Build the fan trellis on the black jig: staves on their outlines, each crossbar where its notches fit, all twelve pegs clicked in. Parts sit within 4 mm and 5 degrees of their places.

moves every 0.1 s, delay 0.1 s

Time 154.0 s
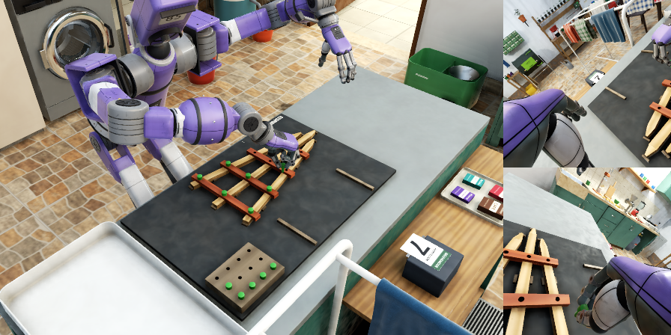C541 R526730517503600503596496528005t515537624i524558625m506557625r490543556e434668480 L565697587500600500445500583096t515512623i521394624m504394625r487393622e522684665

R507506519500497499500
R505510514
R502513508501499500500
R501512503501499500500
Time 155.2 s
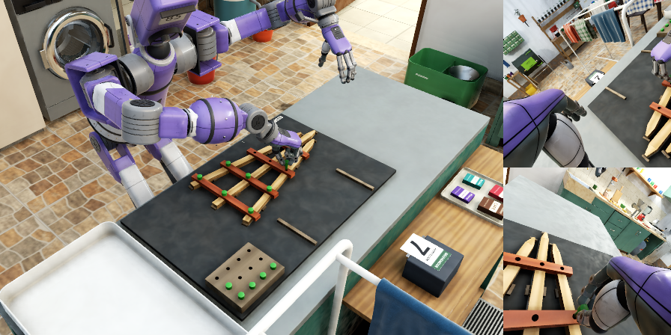C541 R528737525505600503595494532005t515537624i524558625m506557625r490543556e439672482 L565697587500600500445500583096t515512623i521394624m504394625r487393622e522684665

R499508500
R500508500
R500510500
R500512500
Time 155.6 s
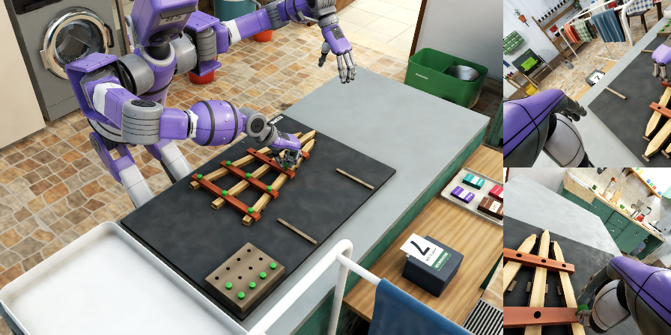C541 R528739525505600503595494532005t515537624i524558625m506557625r490543556e439672482 L565697588500600500445500583096t515512623i521394624m504394625r487393622e522685665

R500513500
R499513500
R499512500
hold
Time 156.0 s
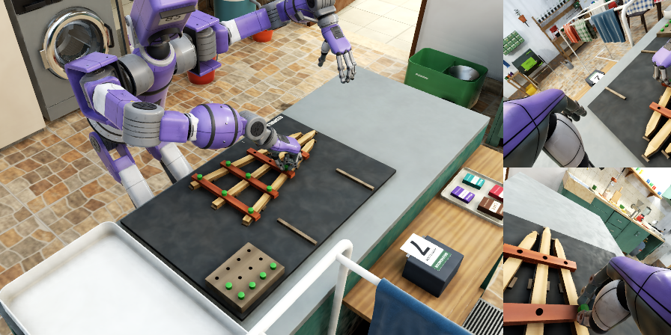C541 R528742525506600503595494532005t515537624i524557625m506557624r490543556e439674482 L565697588500600500445500583096t515512623i521394624m504394625r487393622e522685665

hold
R500504500t501514495i498492497m500494497
R500501500t500505499i499497499m500498499
R500500500t500499500i500501500m500501500
Rt500499500i500501500m500501500
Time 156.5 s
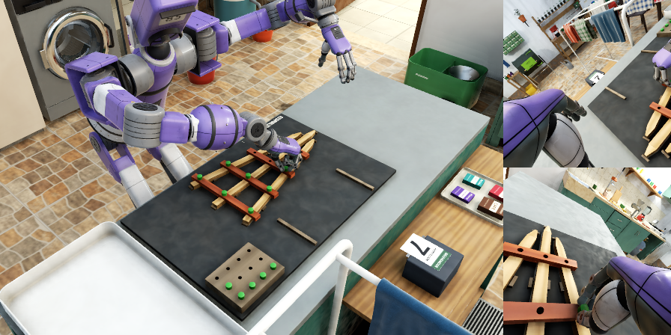C541 R528742525505600503595494532007t515536624i524558625m506557624r490543556e439674482 L565697587500600500445500583096t515512623i521394624m504394625r487393622e522685665

R500500500t500498500i500502500m500502500
R500498500t500498500i500502500m500502500
R500492500t500494500i500506500m500506500r500499502
R499485499t500495500m500507500r500499505
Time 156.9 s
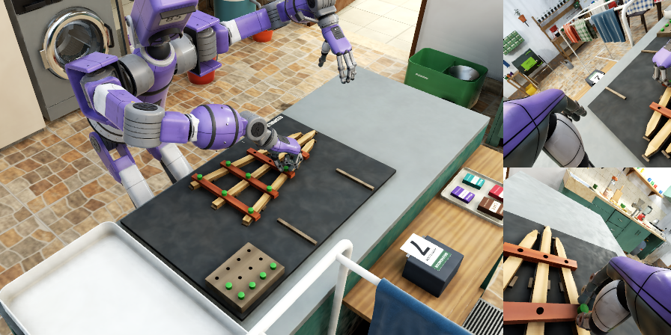C541 R528741525505600503595494532014t515532624i524562626m506561625r490543556e439673482 L565697587500600500445500583096t515512623i521394624m504394625r487393622e522685665

R497480492499502500500i499504500m500505501r500499505
R494480483499505500500r500499506e487485496
R489487471500506501500r500499505
R485495461500507501500r500499504
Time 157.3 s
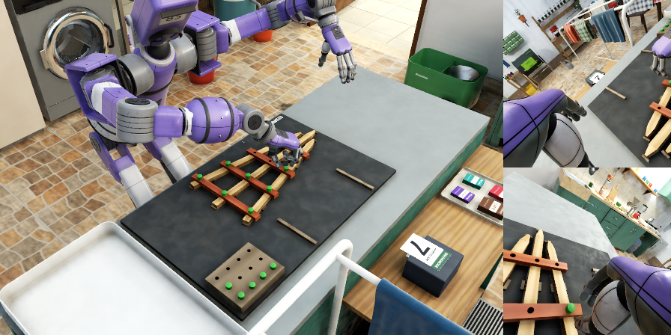C541 R526733518505600502596495527022t515529624i524566626m506566626r490541563e434669480 L565697588500600500445500583096t515512623i521394624m504394625r487393622e522684665

R483500454500508501500r500499503
R481500449500509501500e471501487
R480500447500509501500r500500501e471503488
R480500447499509501500e473503490
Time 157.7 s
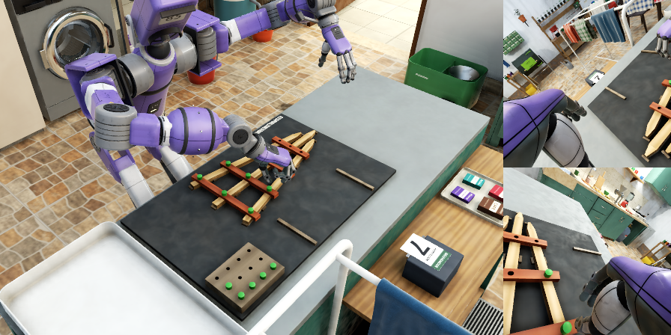C541 R518733497504600501599496515022t515529624i523566626m506566626r490540566e422670474 L565697587500600500445500583096t515512623i521394624m504394625r487393622e522684665

R480500446499509501500e473505491
R480500446500509501500e477505493
R480500446500509501500
R480500446500509501500
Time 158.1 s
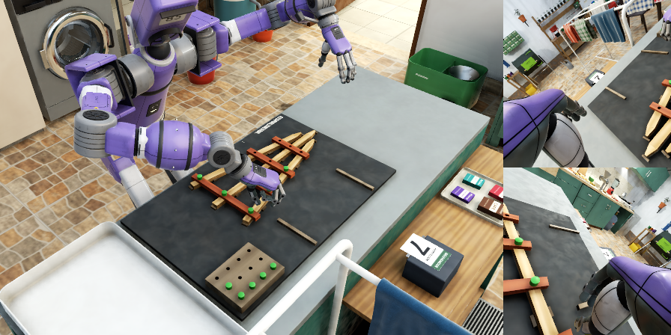C541 R510733474503600501600497502022t515529624i523566626m506566626r490540566e411673470 L565697587500600500445500583096t515512623i521394624m504394625r487393622e522685665

R481500448500509501500
R481500448499509501500e487506497
R481500449499509501500e490504498
R482500452500509501500e492504499
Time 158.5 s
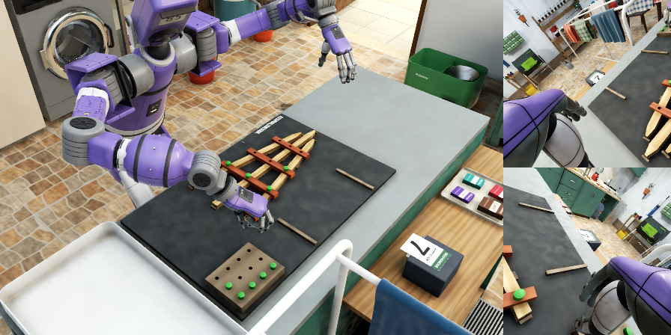C541 R502733452502600500599498489022t515529624i523566626m506566626r490540566e406676469 L565697587500600500445500583096t515512623i521394624m504394625r487393622e522685665

R483501455500508501500e497504499
R485500458499507500500
R486500461499507500500
R487500465500506501500
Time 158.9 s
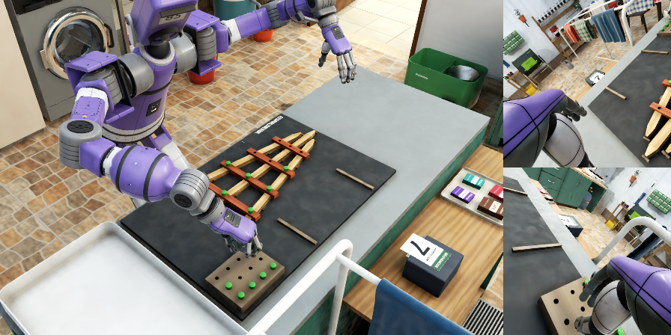C541 R496733434501600500597499478022t515529624i523566626m506566626r490540566e405678468 L565697587500600500445500583096t515512623i521394624m504394625r487393622e522684665

R489499468500505501500
R490501472500505501500
R492506478499505500500
R494511483499504500500
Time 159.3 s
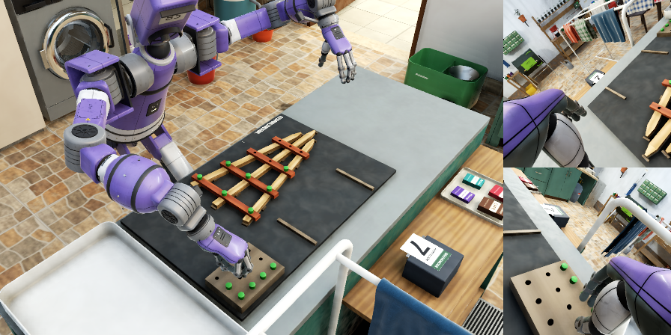C541 R492734422500600500596500471022t515529624i523566626m506566626r490540566e407681468 L565697587500600500445500583096t515512623i521394624m504394625r487393622e522684665

R496514489
R499515496500502500500
R500514499
R500510500
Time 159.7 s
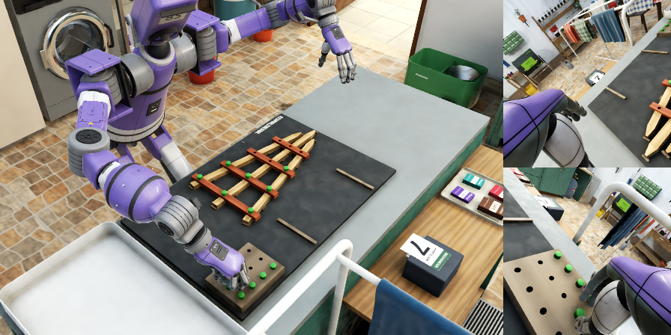C541 R491739419500600500595500468022t515529624i523566626m506566626r490540566e408683468 L565697587500600500445500583096t515512623i521394624m504394625r487393622e522684665

R500505500
hold
R500501500
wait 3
Rt500504500i500495500m500495500
hold
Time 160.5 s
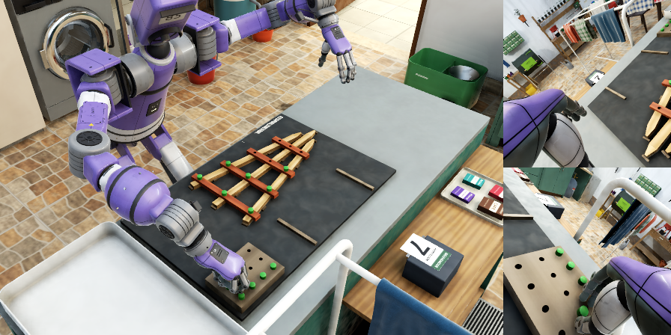C541 R491741419500600500595500468022t515529624i523565626m506565625r490540566e408685468 L565697587500600500445500583096t515512623i521394624m504394625r487393622e522684665

Rt500504500i500494500m500494500
Rt500504500i500494500m500494500
Rt500504500i500494500m500494500
Rt500502500i500494500m500494500
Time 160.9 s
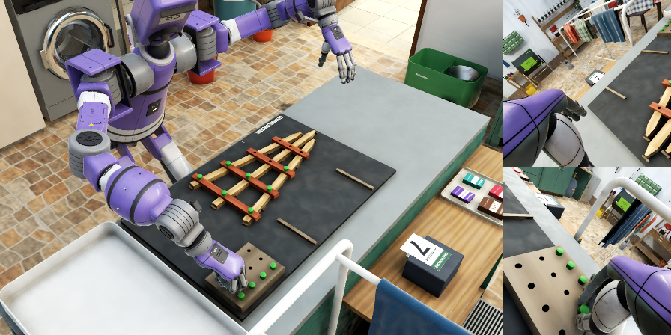C541 R491741419500600500595500468010t515533624i524558626m506558626r490540566e408685468 L565697587500600500445500583096t515512623i521394624m504394625r487393622e522684665

Rt500504499i500497499m500498499
Rt501512496i499495498m499496497r500500498
Rt502520492i498493496m499493495r500500497
Rt502521492i498491496m499492495r500500497
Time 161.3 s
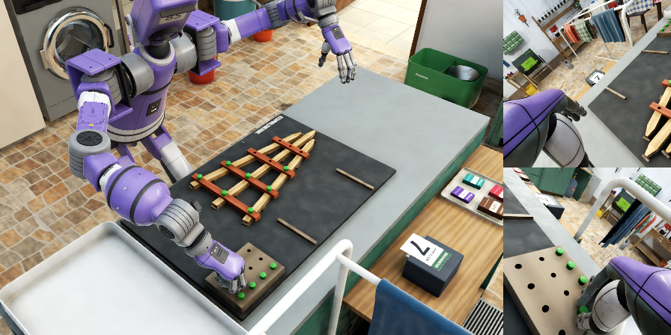C541 R491741419500600500595500468007t515534624i524556626m506556625r490540565e408685468 L565697587500600500445500583096t515512623i521394624m504394625r487393622e522684665

R500495500i498489496m500491496r500500497
R500487500t502518494r500500497e500491500
R501478502500499500500r500500497e499486501
R502472506500497500500r500500497
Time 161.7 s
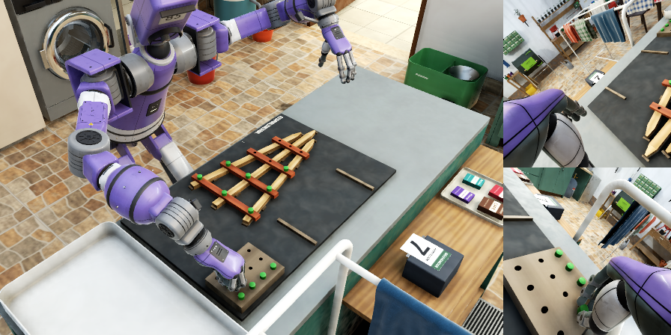C541 R491738419500600500595500468005t515536624i525556626m506556625r490540561e408682468 L565697587500600500445500583096t515512623i521394624m504394625r487393622e522685665

R504475517500495500500
R507486532500494500500r500501497
R510495546500493500500
R513499553500492499500e488490500
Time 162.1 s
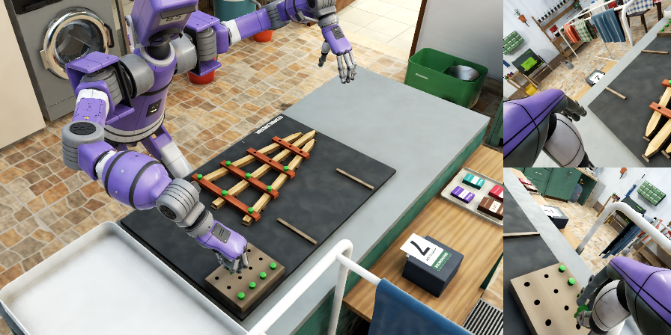C541 R493730429500600499597500475005t515536624i525556626m506556625r490541558e403677468 L565697587500600500445500583096t515512623i521394624m504394625r487393622e522685665

R513500555501492499500r500501499e492489501
R513500555501491499500
R513500556501491499500
R513500556501491500500r499501499
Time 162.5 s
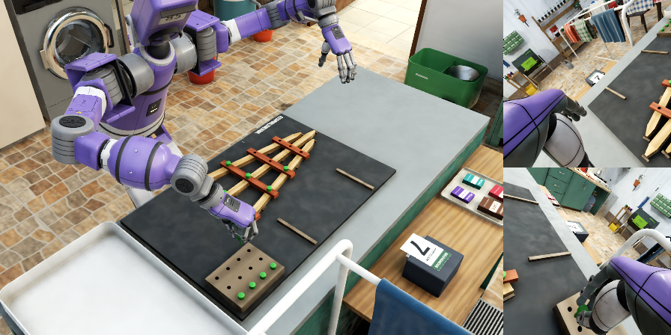C541 R498730452502600500599498487005t515536624i525556626m506556625r490542556e401673469 L565697587500600500445500583096t515512623i521394624m504394625r487393622e522684665

R514500556501491500500e508490503
R514500555501491499500
R513500555501492499500
R513499555500492499500t503519493i496489495
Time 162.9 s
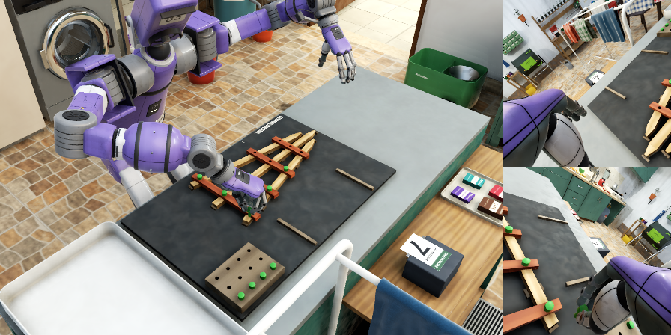C541 R503730476502600501600498500005t515536624i525556626m506556625r489543556e405670470 L565697588500600500445500583096t515512623i521394624m504394625r487393622e522685665

R513500555500491500500e521491505
R513500554501491500500e523491506
R513501550501492499500e523491507
R512501549501492499500
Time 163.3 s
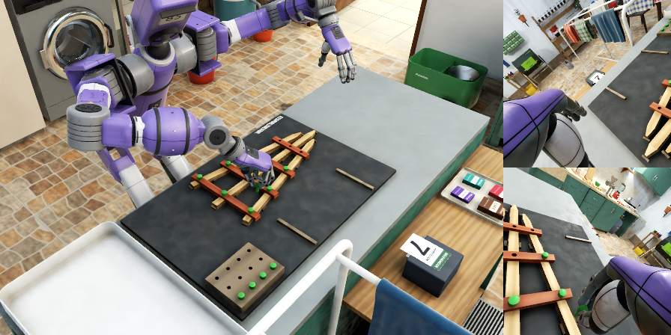C541 R508730499503600501599497512006t516536624i523557626m506555625r489543555e415666473 L565697587500600500445500583096t515512623i521394624m504394625r487393622e522684665

R511500546501493500500
R510500543501494500500
R509500538500494499500
R508500535500494499500
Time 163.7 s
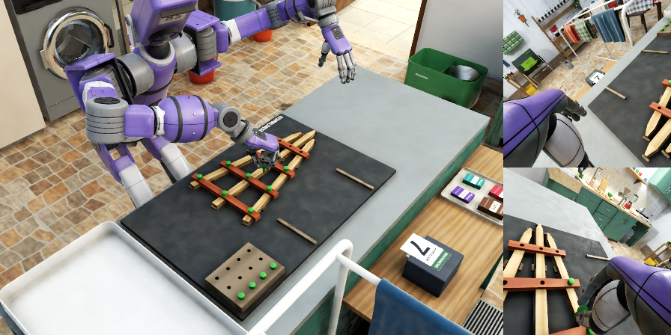C541 R512730518503600502598497522006t516536624i523557626m506555625r489543555e424665476 L565697587500600500445500583096t515512623i521394624m504394625r487393622e522684665

R507500531501495500500e519496510
R507501528501496500500e517497509
R506503524501496499500e515499508
R504508519500496499500
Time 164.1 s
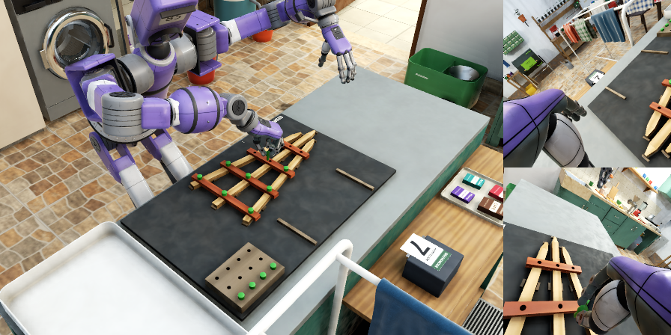C541 R515730531503600503596496528006t516536624i523557626m506555625r489543555e432664480 L565697587500600500445500583096t515512623i521394624m504394625r487393622e522684665

R502512512
R502512506500498500500
R501510502t501519493m499492496
R500505500
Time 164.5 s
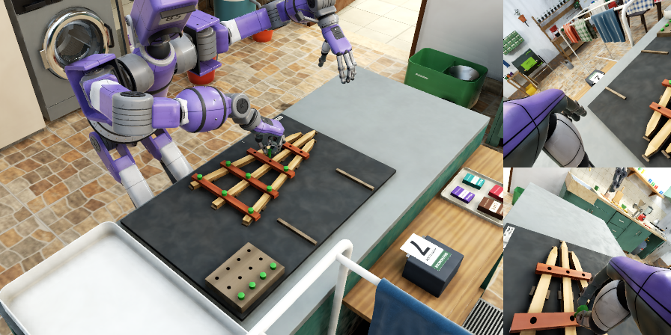C541 R516735535504600503595496532006t516536624i523557626m506555625r489543555e435666481 L565697587500600500445500583096t515512623i521394624m504394625r487393622e522684665

hold
hold
R500502500
R500504500
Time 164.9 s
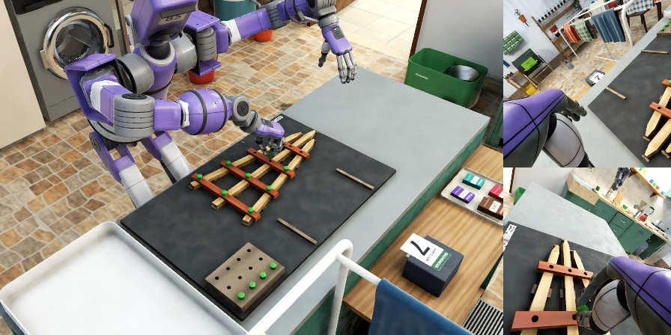C541 R516735535504600503595496532005t515536624i523557625m505555625r489543555e435666481 L565697587500600500445500583096t515512623i521394624m504394625r487393622e522684665

R500506500
R500507500
R500508500
R500508500
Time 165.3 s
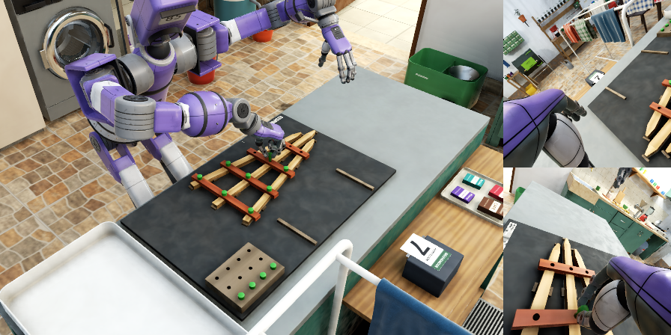C541 R516738535504600503595495532005t515536624i523557625m505555625r489543555e436668481 L565697587500600500445500583096t515512623i521394624m504394625r487393622e522684665

R499510500
R499512500500500500500
R500512500
R499512500
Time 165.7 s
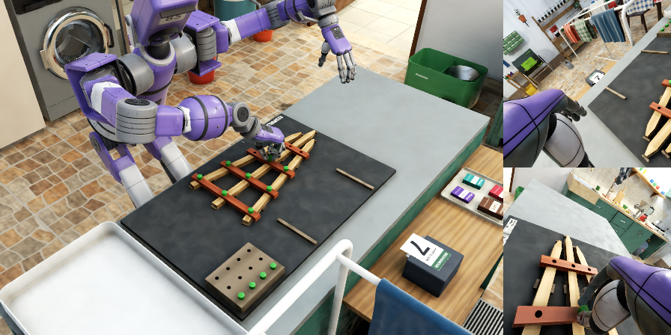C541 R516741535505600503594495532005t515536624i523557625m505555625r489543555e436670481 L565697587500600500445500583096t515512623i521394624m504394625r487393622e522684665

R499512500
hold
hold
R499504500t501514495i499491497m500495498
R499501500t500505498i500497499m500498499e500496501
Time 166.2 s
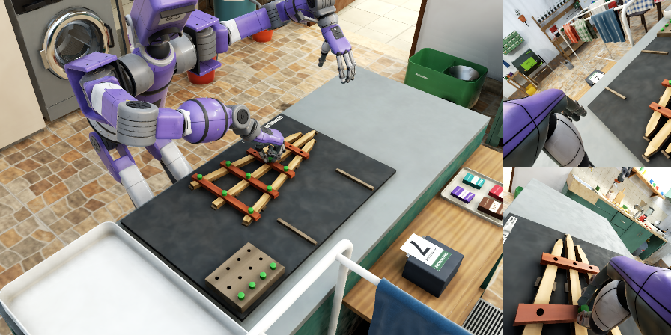C541 R516742535505600503594494532005t515536624i523557625m505555625r489543555e436671481 L565697588500600500445500583096t515512623i521394624m504394625r487393622e522684665

R499500500t500499500i500501500m500501500
R500500500t500498500i499501500
Rt500498500i499501500m500501500
R500498500t500498500i499502500m500502500
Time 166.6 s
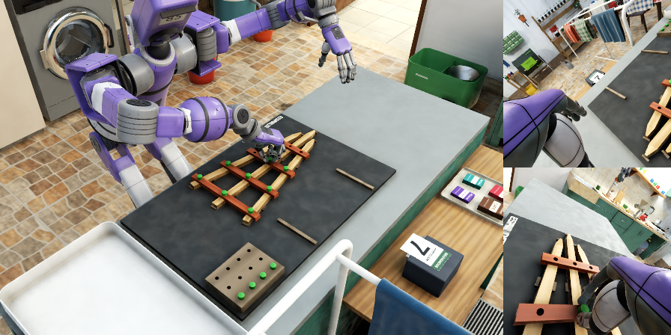C541 R516742535504600503595495532009t515533624i523559626m505557625r489543555e436670481 L565697587500600500445500583096t515512623i521394624m504394625r487393622e522685665

R500491500t500495500i500506499m500507500r500499502
R500484498500501500500i500507499m501509500r500499505
R499481491500503500500r501497506
R499481481500505500500i501502500m501502500r501498506
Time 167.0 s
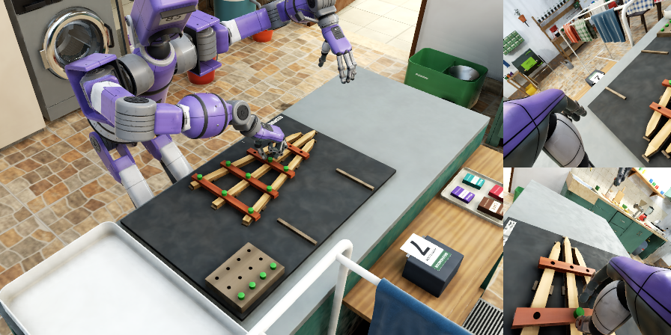C541 R516738535504600503595495531020t515529624i523565625m506565625r489542559e436668481 L565697587500600500445500583096t515512623i521394624m504394625r487393622e522685665

R500488469500506501500r501499505
R500495458500508501500r500500504e483498492
R500500449499509501500e481500491
R499500445499510500500e481503491
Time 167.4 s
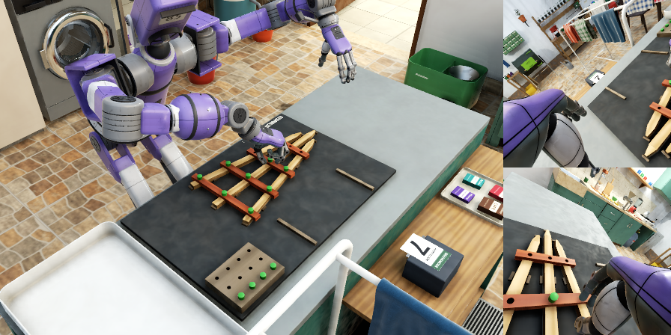C541 R516733517503600502598496520022t515528624i524566625m506565625r490540565e427666477 L565697587500600500445500583096t515512623i521394624m504394625r487393622e522684665

R499500444500510501500e481505491
R499500442500510501500
R500501442499510501500
R500500442499510501500
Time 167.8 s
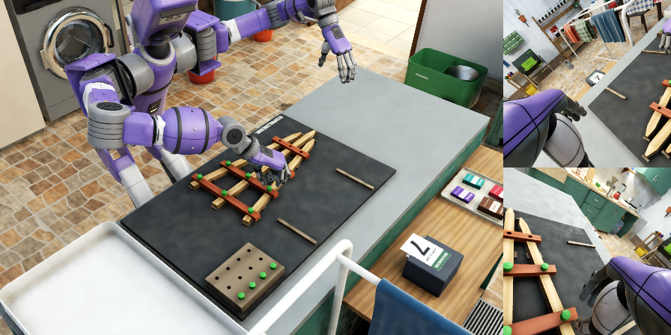C541 R517733493503600502600497505022t515528624i524566625m506565625r490540566e420669473 L565697587500600500445500583096t515512623i521394624m504394625r487393622e522684665

R500500444499510501500
R499500444499510500500e496507497
R499500446499510500500e499507498
R499500447499510501500e503508499
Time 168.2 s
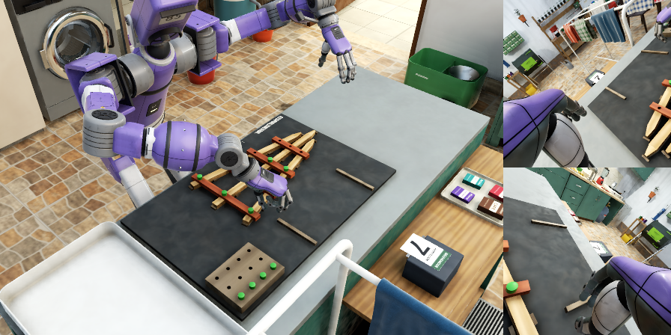C541 R517733469502600501600498491022t515528624i524566625m506565625r490540566e418673472 L565697587500600500445500583096t515512623i521394624m504394625r487393622e522684665

R500500452499509501500e507508500
R500500455500508500500e508507501
R500500459500507500500
R499500462499506500500
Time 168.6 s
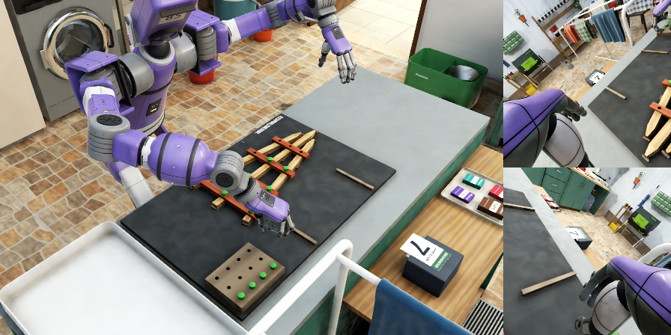C541 R517733450501600501598499479022t515528624i524566625m506565625r490540566e422677472 L565697587500600500445500583096t515512623i521394624m504394625r487393622e522684665

R500499466499506500500
R500501470499506501500
R500506475499505501500
R500511481499504500500
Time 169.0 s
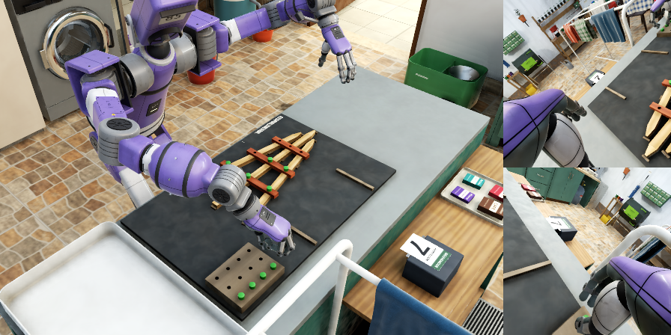C541 R517734437500600500596500471022t515528624i524566625m506565625r490540566e427680474 L565697587500600500445500583096t515512623i521394624m504394625r487393622e522684665

R500514488500503500500
R500515495500502500500
R500513499
R500510499499501500500
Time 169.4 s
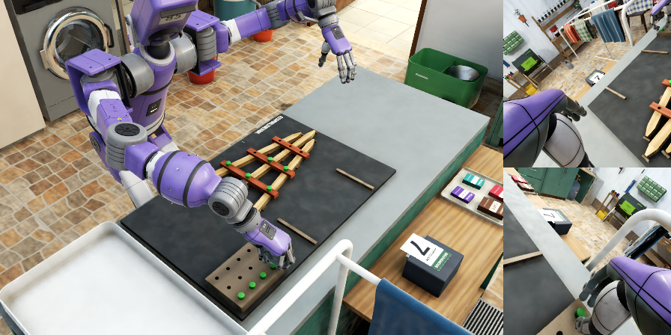C541 R517740434500600500595500468022t515528624i524566625m506565625r490540566e429684475 L565697587500600500445500583096t515512623i521394624m504394625r487393622e522684665

R500505500
hold
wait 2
Rt500504500i500497500m500496500
hold
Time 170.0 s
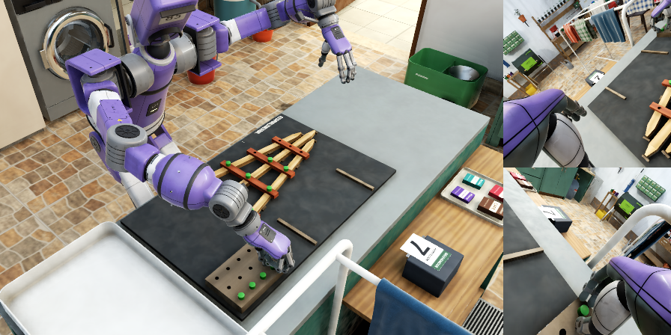C541 R517742434500600500595500468022t515528624i524566625m506565625r490540566e429685474 L565697587500600500445500583096t515512623i521394624m504394625r487393622e522684665

Ri500497500m500496500
Rt500503500i500496500m500496500
Rm500496500
Rt500503500i500496500m500496500
